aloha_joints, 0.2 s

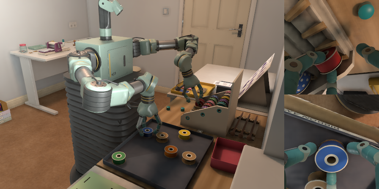R joints 86 37 -96 127 114 -103 41, 380 -137 29, 0 0 -100, 14 99 0, 57, tips 0 -36 147, 32 18 147, -32 18 147. L joints 97 46 -104 127 98 -104 117, 479 229 77, 37 16 -91, -93 3 -37, 46, tips 0 53 147, 18 -10 149, -18 -10 148. Torso joints 232. Base. Camera 862 -910 594, -51 77 -39, 83 55 1
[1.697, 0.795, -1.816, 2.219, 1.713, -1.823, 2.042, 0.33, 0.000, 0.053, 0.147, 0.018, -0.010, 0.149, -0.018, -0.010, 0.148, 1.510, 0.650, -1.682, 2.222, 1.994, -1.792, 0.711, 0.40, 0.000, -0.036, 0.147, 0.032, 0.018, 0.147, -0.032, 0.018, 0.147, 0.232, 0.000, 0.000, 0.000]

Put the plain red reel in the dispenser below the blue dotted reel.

[1.694, 0.796, -1.817, 2.219, 1.708, -1.821, 2.041, 0.22, 0.000, 0.053, 0.147, 0.010, -0.008, 0.146, -0.009, -0.009, 0.146, 1.505, 0.650, -1.682, 2.221, 1.989, -1.791, 0.710, 0.40, 0.000, -0.036, 0.147, 0.032, 0.018, 0.147, -0.032, 0.018, 0.147, 0.232, 0.000, 0.000, 0.000]
